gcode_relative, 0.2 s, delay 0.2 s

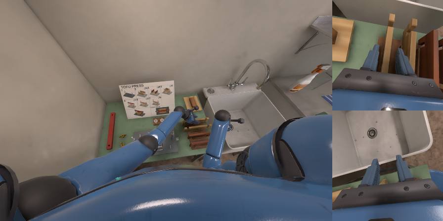R 353 -471 148, 3 -51 -86, -99 11 -10, 40. L 469 -306 81, 0 -69 -72, -100 0 0, 40. Base. Camera 99 -10 870, 53 -7 -85, -14 -99 0

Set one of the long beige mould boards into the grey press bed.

T2 G91 G1 X0.0 Y0.0 Z0.0 A0.0 B0.0 C0.0 S0.2
